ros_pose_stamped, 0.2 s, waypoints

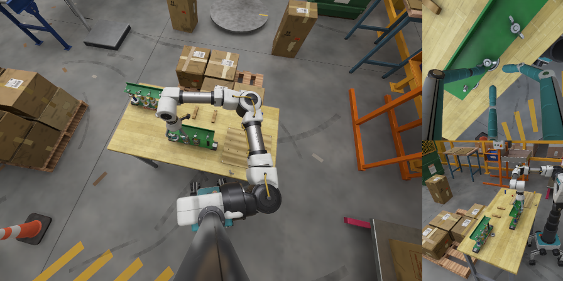R 426 132 188, 0 0 -100, -98 19 0, 40, tips 0 -24 198, 24 14 199, -24 14 199. Base. Camera 45 -10 1041, 36 -5 -93, -13 -99 0
pose: {position: {x: 0.4262, y: 0.1321, z: 0.1882}, orientation: {x: -0.635, y: 0.773, z: 0.002, w: 0.000}}
gripper: {position: 0.0404}
thumb: {thumb_x: 0.0000, thumb_y: -0.0236, thumb_z: 0.1984}
index: {index_x: 0.0243, index_y: 0.0138, index_z: 0.1994}
middle: {middle_x: -0.0243, middle_y: 0.0144, middle_z: 0.1995}
base: {forward: 0.0000, left: 0.0000, turn_left: 0.000}

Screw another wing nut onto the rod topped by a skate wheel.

pose: {position: {x: 0.4300, y: 0.1277, z: 0.1944}, orientation: {x: -0.635, y: 0.773, z: 0.001, w: 0.001}}
gripper: {position: 0.0437}
thumb: {thumb_x: 0.0000, thumb_y: -0.0291, thumb_z: 0.1994}
index: {index_x: 0.0239, index_y: 0.0140, index_z: 0.1995}
middle: {middle_x: -0.0241, middle_y: 0.0144, middle_z: 0.1995}
